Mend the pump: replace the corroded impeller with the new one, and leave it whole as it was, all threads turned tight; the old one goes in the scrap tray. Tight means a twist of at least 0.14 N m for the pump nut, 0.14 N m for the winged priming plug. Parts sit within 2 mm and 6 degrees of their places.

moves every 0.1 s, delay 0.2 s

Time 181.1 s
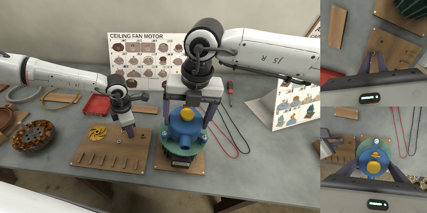C547 R521595321500600500599500488108e586528285 L468637338500600501539500408023e405535315 E515548

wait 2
R500496499 L500491500500504500500
R500493499 L500480500500510500500e497487498
R500489499 L501472500500518500500
R499486499 L500469499500524501500
R499485500 L500469499500527500500
R500486500 L500469499500527500500
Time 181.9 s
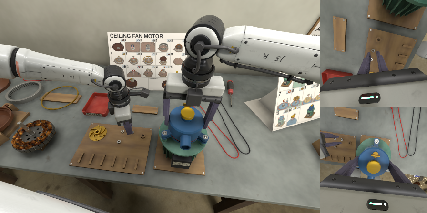C547 R521593321500600500599500488108e586527284 L468626338500600500514500401023e403529313 E515548

R500484499 L499470499500527501500
R500478499 L500470499500528501500
R500473500 L501470497499528500500
R501472500 L501470496500528500500e498487496
R505474499 L501470494500529500500e499486496
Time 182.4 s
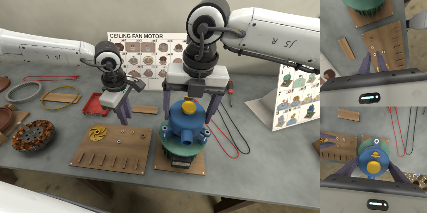C547 R521583321500600500599500488108e586523284 L468607337500600500456500410023e400523311 E515548

R513477497 L502470492500529500500
R525484495 L503471490500529501500
R536493493 L503472489500528501500
R543497492 L504473487499528500500
R546497491 L504474486499527500500
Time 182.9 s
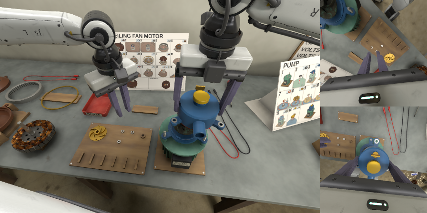C547 R531576319500600500599500488108e595520279 L469592333500600501418501442023e399517308 E515548

R547496490 L503478487500524501500
R548496490e532501473 L503483489500519501500
R548496491e530500471 L502491493500510500500
R547495491e527502471
R547495491e525504470
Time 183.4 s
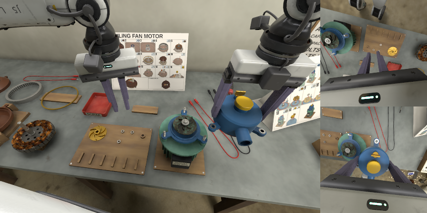C547 R558576314499600500599501488108e613522265 L471582327500600501402500478023e398514307 E515548

R547496491e522505471
R546496491e520503470
R542496492e516502473
R536496493e512503478 L499500500
R529496495e508502484
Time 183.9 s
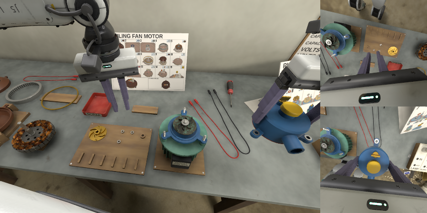C547 R583576309499600500599501488108e625525248 L471582327500600500402500478023e398514307 E515548

R521496496e506500487
R514496496e504500491
R507495498e502499495
Re500497499
hold
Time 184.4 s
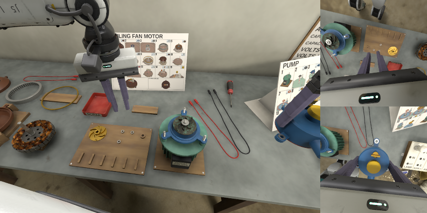C547 R594577307500600500599500488108e628526242 L471582328500600500403500478023e398514307 E515548

hold
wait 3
R499494500
hold
R499495499
hold
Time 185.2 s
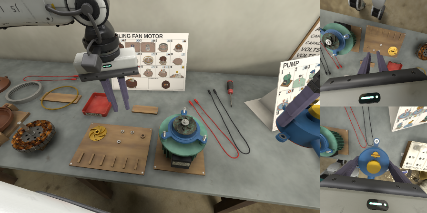C547 R594576307500600500599500488108e628525242 L471582328500600500403500478023e398514307 E515548

hold
L511500498500502500497
L523500496500505500497e521491510
L536499495500508500500
L546499494500509500500
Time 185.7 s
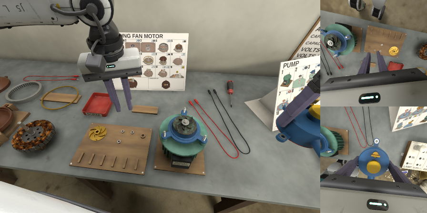C547 R594576307500600500599500488108e628525242 L478582327500600500401500483020e403512309 E515548

L552500493500510500500
L554500493500511499500
L554499493500511499500e551496510
L553500493500511499500e551496506
L547506494501510499500
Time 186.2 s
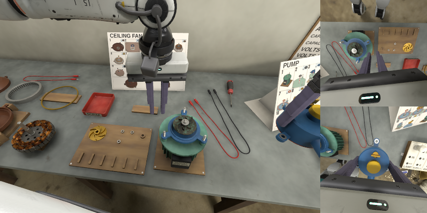C547 R594576307500600500599500488108e628525242 L505582323499600500400499501020e430509318 E515548

L536512495501508499500
L519515497
L505516499
L500515500
L499511500500500499500
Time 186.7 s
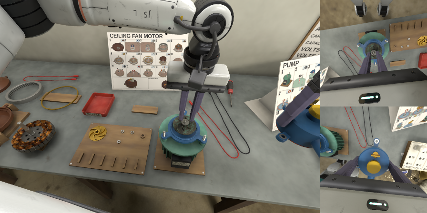C547 R594576307500600500599500488108e628525242 L521588321499600500401499512020e446512319 E515548

L499506500
L499502500500500500480
hold
L499499499
L500499499
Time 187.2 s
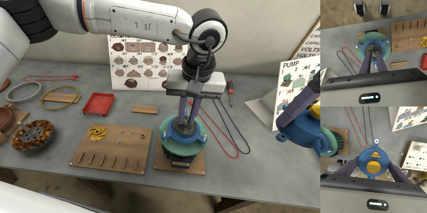C547 R594576307500600500599500488108e628525242 L520591321499600500401499512012e446514320 E515548

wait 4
L500498498
hold
hold
hold
L500498498500476499500
L500498498500453499500
L500498498500445499500e501490497
L500498498500444500500
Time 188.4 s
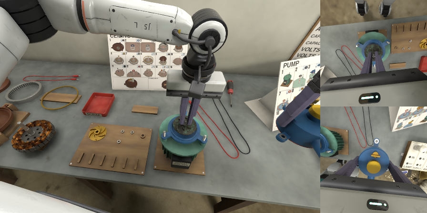C547 R594576307500600500599500488108e628525242 L520591321500600500401500488012e446513319 E515548

L500498498500443500500e502488496
L500498498500443499500
L501498498500444499500
L501498499500444499500e503488495
L501498499500443499500
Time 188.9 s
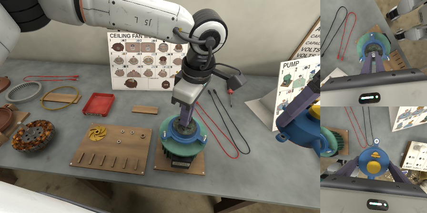C547 R594576307500600500599500488108e628526242 L520591321499600500473500404012e447507318 E515548

L501498499500443499500
L501498499500444499500e504485493
L501498499500444499500
L501498499500444500500
L501498499500444500500
